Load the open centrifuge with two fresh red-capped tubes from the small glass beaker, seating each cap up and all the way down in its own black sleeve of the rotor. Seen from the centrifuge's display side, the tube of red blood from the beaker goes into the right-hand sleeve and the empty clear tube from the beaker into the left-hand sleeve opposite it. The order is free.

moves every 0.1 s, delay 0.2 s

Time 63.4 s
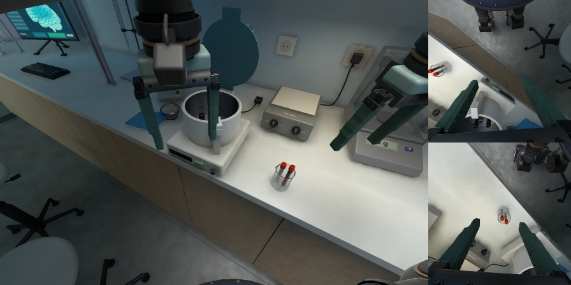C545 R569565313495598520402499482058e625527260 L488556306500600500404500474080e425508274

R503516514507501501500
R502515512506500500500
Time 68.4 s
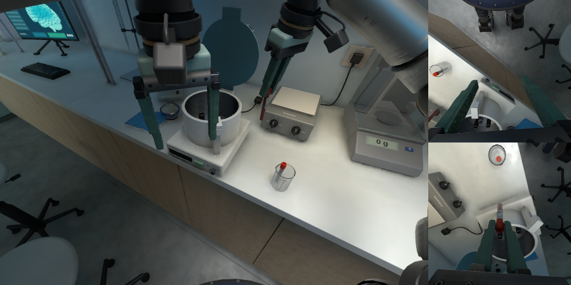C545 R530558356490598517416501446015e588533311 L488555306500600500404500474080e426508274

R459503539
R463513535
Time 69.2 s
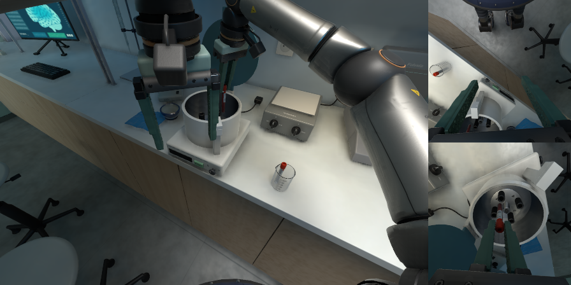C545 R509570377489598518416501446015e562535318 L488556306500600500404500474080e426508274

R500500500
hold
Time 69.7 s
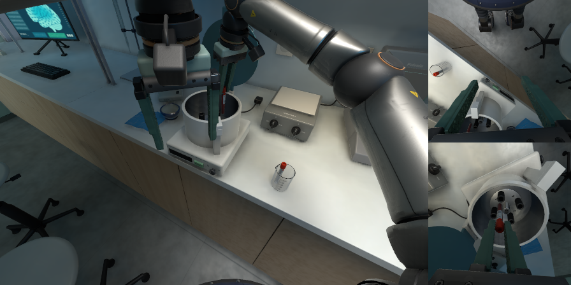C545 R509571377489598518416500446015e563535319 L488556306500600500404500474080e426508274

R501512497
R500511498
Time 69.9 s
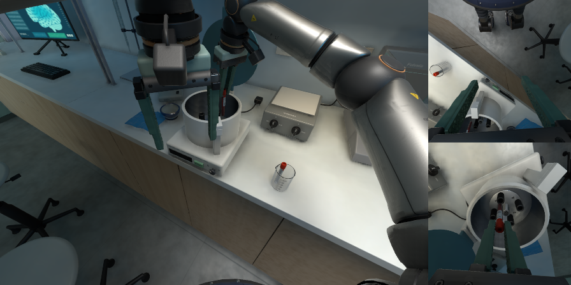C545 R509574376489598518416501446015e565537319 L488556306500600500404500474080e426508274

R500508499
R500506500
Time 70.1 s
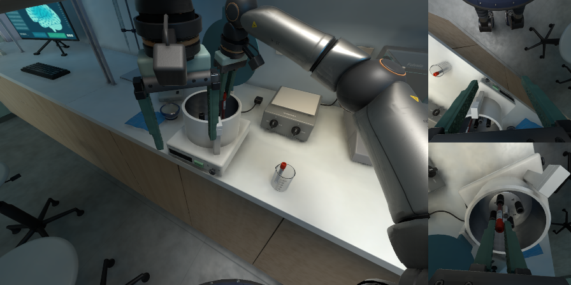C545 R509577375489598518416501446015e566538319 L488556306500600500404500474080e426508274

R500506500
R500504500
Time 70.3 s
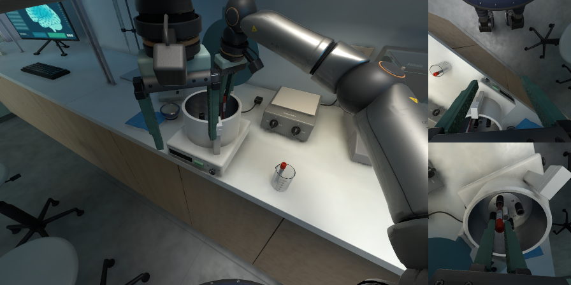C545 R509577375489598518416501446015e566539319 L488556306500600500404500474080e426508274

hold
hold
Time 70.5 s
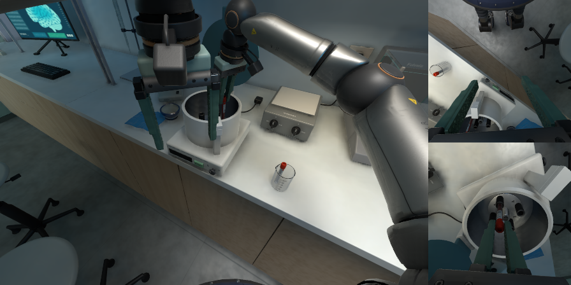C545 R509579375489598518416501446015e566539319 L488556306500600500404500474080e426508274

R500507500
R500513500
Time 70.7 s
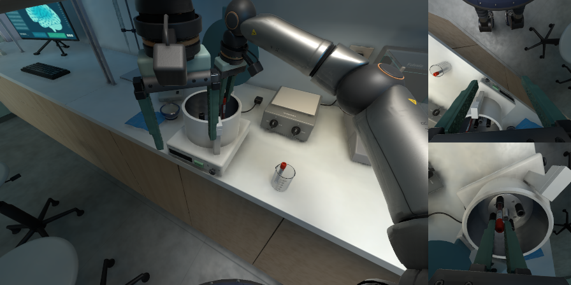C545 R509579376489598518416501446015e566539319 L488556306500600500404500474080e426508274

R500517500
R500517500
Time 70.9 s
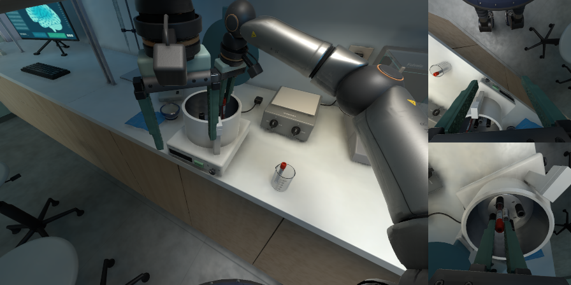C545 R509581376489598518416501446015e567541319 L488556306500600500404500474080e426508274

R500516500
R500512500
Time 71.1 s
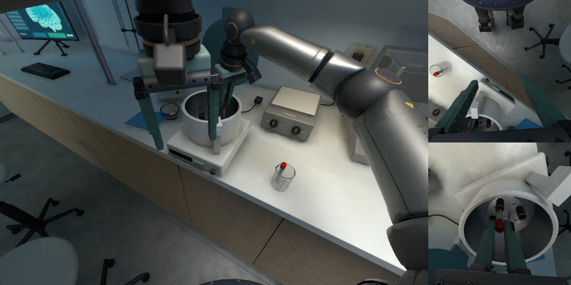C545 R509586376489598518416501446015e567542319 L488556306500600500404500474080e426508274

R500507500
hold
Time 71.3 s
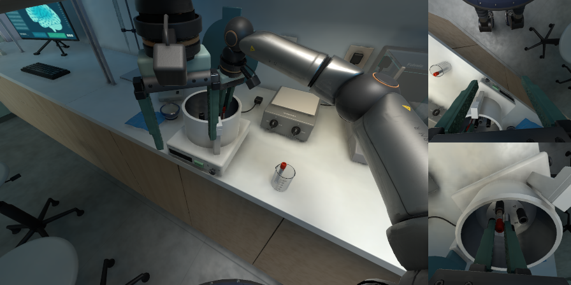C545 R509588376489598518416501446015e568544319 L488556306500600500404500474080e426508274

hold
hold
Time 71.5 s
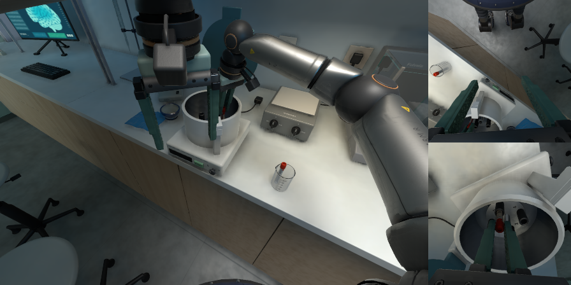C545 R509588376489598518416501446015e568544319 L488556306500600500404500474080e426508274

R500502500500500500517
hold
hold
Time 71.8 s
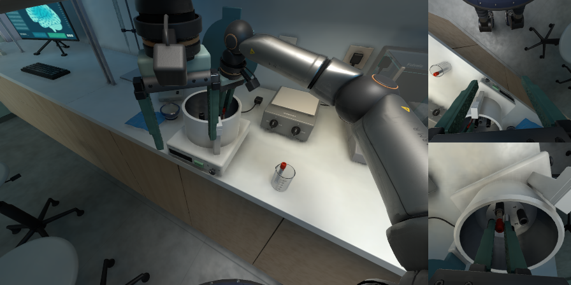C545 R509588376489598518416501446017e568544319 L488556306500600500404500474080e426508274

hold
R500495500
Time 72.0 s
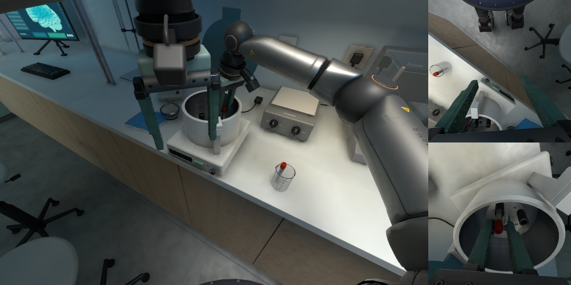C545 R509589376489598518416501446032e568544319 L488556306500600500404500474080e426508274

R500488500
R502479498
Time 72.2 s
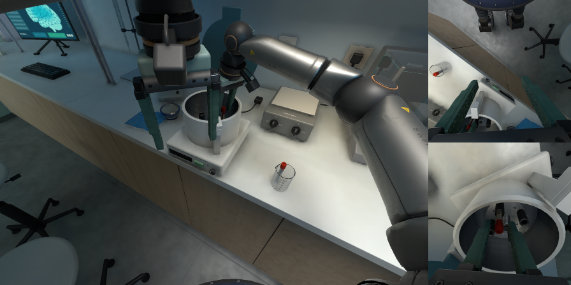C545 R509589376489598518416501446032e568544319 L488556306500600500404500474080e426508274

R506471494
R516473485501500501500
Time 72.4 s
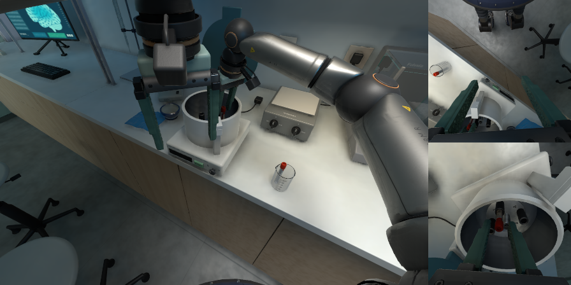C545 R509585375489598518416501446032e568542319 L488556306500600500404500474080e426508274

R527484473502500502500
R535495466502500502500
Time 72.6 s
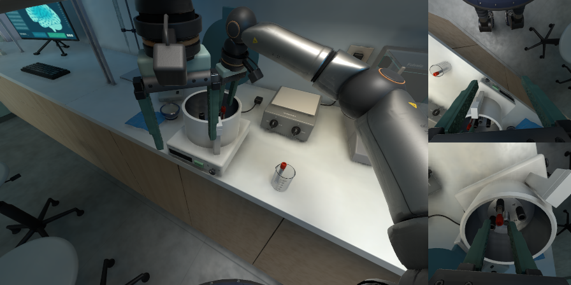C545 R511579374489598518416501446032e572539318 L489556306500600500404500474080e426508274

R537500464502500502500
R537501464502500502500
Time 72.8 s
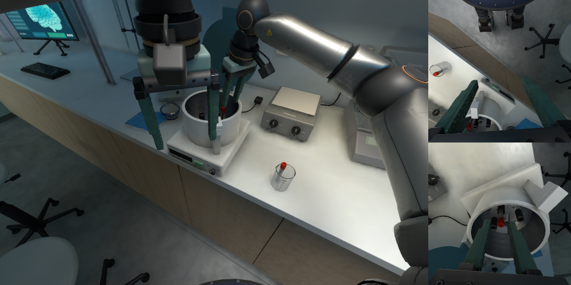C545 R517576367487597521416500446032e583540315 L488556306500600500404500474080e426508274

R536501464502500502500
R536503463503500502500
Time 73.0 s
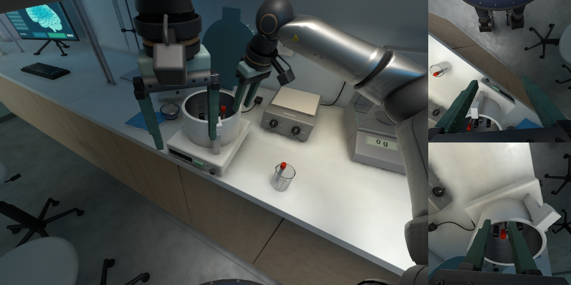C545 R527576358485596523416500446032e594542309 L488556306500600500404500474080e426508274

R537508463503500502500
R535514466502500502500
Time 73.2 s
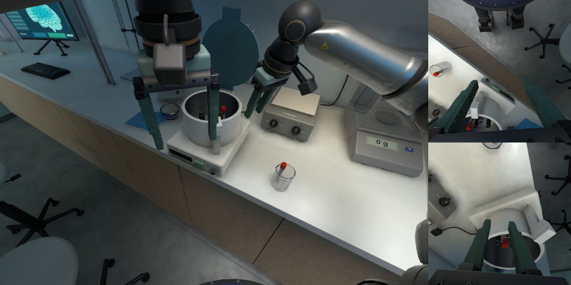C545 R533576352484595525416500446032e604544303 L488556306500600500404500474080e426508274

R532521468501500502500
R526529473502500502500
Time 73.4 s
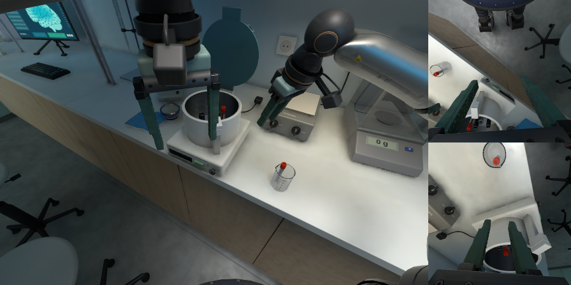C545 R541578344483594528416501446032e613546294 L488556306500600500404500474080e425508274

R520536479502500502500
R513535487
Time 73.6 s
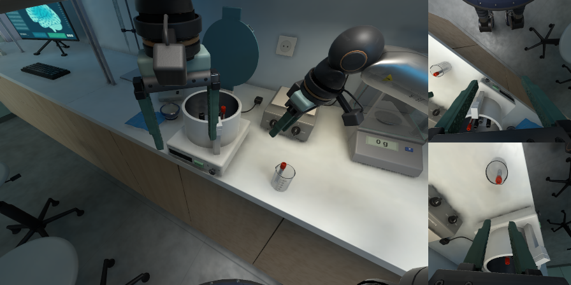C545 R549585336481593530415500447032e620548284 L488556306500600500404500474080e425508274

R506527495500500501500
R502517499
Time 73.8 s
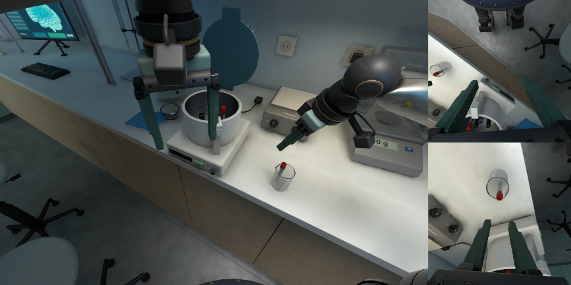C545 R551591333480593531416500446032e623550277 L488556306500600500404500474080e425508274

R500507499
hold
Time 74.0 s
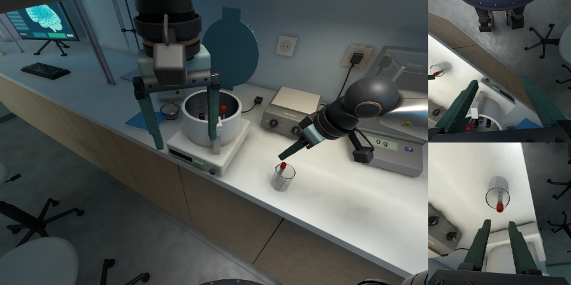C545 R552597333480593531416499446032e624550276 L488556306500600500404500474080e426508274

hold
hold
